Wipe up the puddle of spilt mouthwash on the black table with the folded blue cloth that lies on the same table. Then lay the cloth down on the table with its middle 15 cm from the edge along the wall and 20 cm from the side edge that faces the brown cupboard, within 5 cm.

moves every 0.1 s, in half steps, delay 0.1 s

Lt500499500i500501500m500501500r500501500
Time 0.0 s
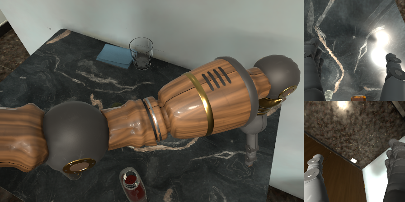C556 R593652199500600500466500594126t500425645i523574647m500574647r477574647e518559172 L552630310500600500534500406126t500576645i523426647m500426647r477426647e472570281

L490492508502498500500t500491500i500509500m500509500r500509500
L477484524504492499500t500488500i500512500m500512500r500512500
L458474542506488499500t500489500i500511500m500511500r500511500
L445462558510484500500t500491500i500511500m500511500r500511500
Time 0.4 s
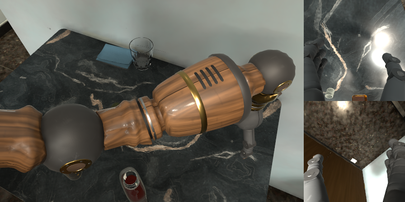C556 R593652199500600500466500594126t500425645i523574647m500574647r477574647e519558172 L550629313500600502537501407116t500568645i523434647m500434647r477434647e469572281

L437456564513480499500t500493500i500511500m500511500r500511500
L435456566513480499500t500494500i500511500m500511500r500511500
L434456568513480499500t500494500i500511500m500511500r500511500
R500498500 L436456568513480499500t500493499i500511500m500511500r500511500
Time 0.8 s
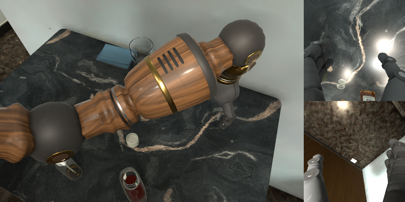C556 R593652199500600500466500594126t500425645i523574647m500574647r477574647e519558172 L537620326501599510549509413094t500559646i523447647m500447647r477447647e459580287

L434458568513480499500t500492499i500511500m500511500r500511500
L432458569513480497500t500491500i500504500m500504500r500504500
L428462566513480497500t500490500i500505500m500505500r500505500
L425470566513480497500t500490500
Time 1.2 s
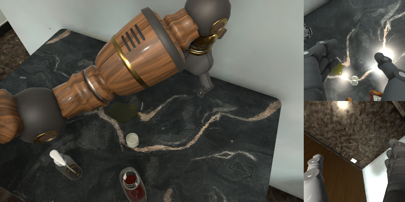C556 R593652199500600500466500594126t500425645i523574647m500574647r477574647e519558172 L522610342501598520562515423075t500551645i523459647m500459647r477459647e448583297

L421480563513480495500t500501500i500501500m500501500r500501500
L416488560513480495500t500494499i500506499m500506499r500506499
L412498557513478495500t500497500i500501500m500501500r500501500
L411508552512478492500
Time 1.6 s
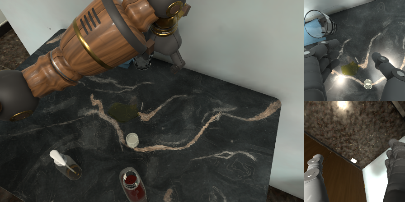C556 R593652199500600500466500594126t500425645i523574647m500574647r477574647e519559172 L505606356501595530574520435066t500546645i523462647m500462647r477462647e431583309

L409514550512480492500t500496500i500501500m500501500r500501500
L408518548514480491500t500497500i500499500m500499500r500499500
L408520546514480491500
L408520546512480490500
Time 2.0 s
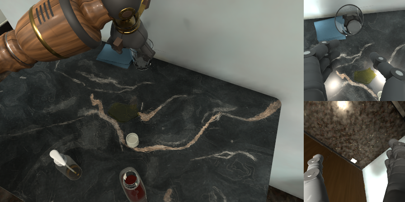C556 R593652199500600500466500594126t500425645i523574647m500574647r477574647e519559172 L483609369501591541586520452060t500540645i523463647m500463647r477463647e406579320

L410520546512482490500
L413520545512482490500
L429516536510486492500
L447510526508490493500
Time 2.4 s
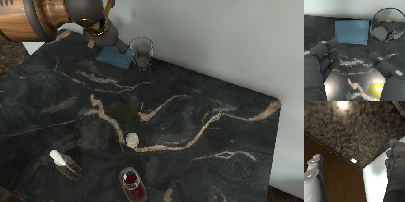C556 R593652199500600500466500594126t500425645i523574647m500574647r477574647e519559172 L463614379502586550593518467060t500540645i523462647m500462647r477462647e381560331

L470504514503494497500
R500500500
L498500502
hold
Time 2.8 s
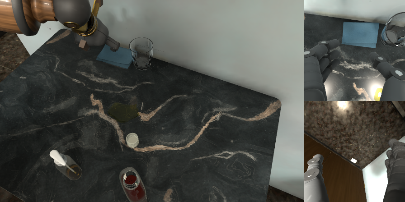C556 R593652199500600500466500594126t500425645i523574647m500574647r477574647e519559172 L458614381502585552594516470060t500540645i523462647m500462647r477462647e375546335

hold
hold
L503510517
L505524536
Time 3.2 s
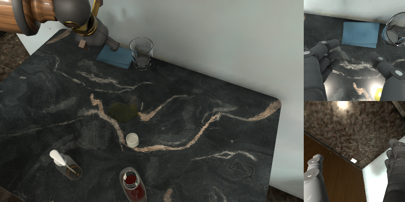C556 R593652199500600500466500594126t500425645i523574647m500574647r477574647e519559172 L458615382502585552594516470060t500540645i523462647m500462647r477462647e375546335

L507536553
L509544563502502500500
L510550566
L510550557502502498500
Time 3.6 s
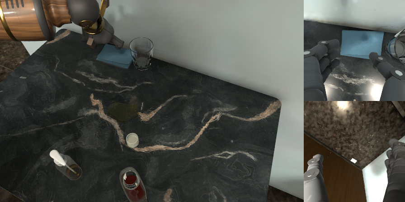C556 R593652199500600500466500594126t500425645i523574647m500574647r477574647e519559172 L460622392502586552594517470060t500540645i523462647m500462647r477462647e380560330

L506550538
L500550518
L499542506
L500530502
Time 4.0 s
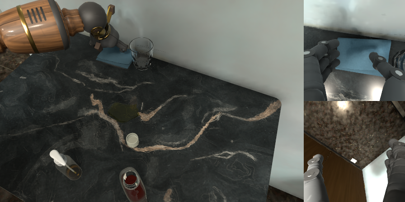C556 R593652199500600500466500594126t500425645i523574647m500574647r477574647e519559172 L461635401502585552594516469060t500540645i523462647m500462647r477462647e388570326

L500522500
L500518498
L498508500500500500500
hold
